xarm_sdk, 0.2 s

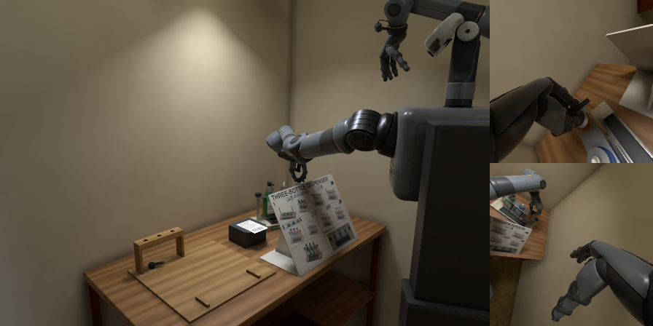R 386 117 691, -7 -39 -92, 89 39 -23, 96, tips 17 -13 122, 29 106 123, 6 107 125, -18 107 121. L 617 486 208, -3 -7 -100, -57 82 -4, 13, tips 17 -34 123, 25 -64 124, 6 -61 124, -14 -43 57. Base. Camera -967 268 653, 93 29 -23, 29 -96 -1
right.set_servo_cartesian([385.7, 116.7, 690.8, -165.9, 18.9, 118.3])
right.set_gripper_position(850)
right.move_thumb(16.8, -12.8, 121.9)
right.move_index(29.1, 106.0, 123.5)
right.move_middle(5.6, 107.0, 124.6)
right.move_ring(-18.0, 106.8, 121.1)
left.set_servo_cartesian([617.3, 485.5, 207.7, -177.7, -3.5, -145.0])
left.set_gripper_position(113)
left.move_thumb(17.0, -33.6, 122.7)
left.move_index(25.1, -64.2, 124.2)
left.move_middle(5.6, -61.4, 123.8)
left.move_ring(-13.6, -43.0, 56.7)
base.move(0.0, 0.0, 0.0)

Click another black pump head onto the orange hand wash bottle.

right.set_servo_cartesian([386.8, 117.4, 690.6, -165.9, 18.9, 118.3])
right.move_thumb(16.8, -12.7, 121.9)
right.move_index(29.1, 105.9, 123.5)
left.set_servo_cartesian([617.7, 486.7, 211.4, -177.7, -3.7, -145.0])
left.set_gripper_position(0)
left.move_thumb(20.2, -57.5, 113.4)
left.move_index(24.1, -50.3, 119.5)
left.move_middle(5.6, -51.3, 119.6)
left.move_ring(-13.5, -43.1, 56.8)
